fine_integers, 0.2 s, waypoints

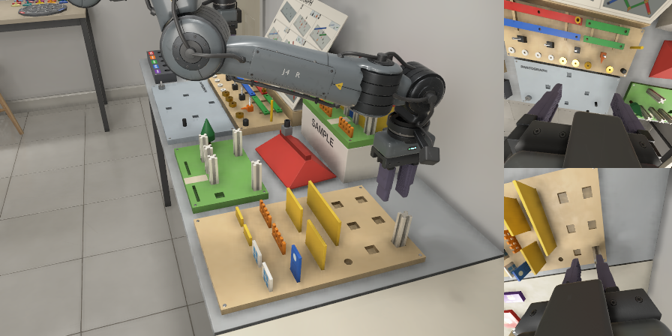R 449 -391 120, -1 0 -100, 100 1 -1, 31. L 300 280 196, 0 0 -100, 0 -100 0, 94. Base. Camera 2 -941 611, 24 80 -55, 95 -30 -1
44947,-39082,11976,-22100,-22211,53,3122,29996,27955,19639,31413,1,18,9400,0,0,0

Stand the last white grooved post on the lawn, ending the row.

46691,-41196,10576,-22143,-22247,52,3122,29971,28016,19635,31416,1,0,9400,1,0,0
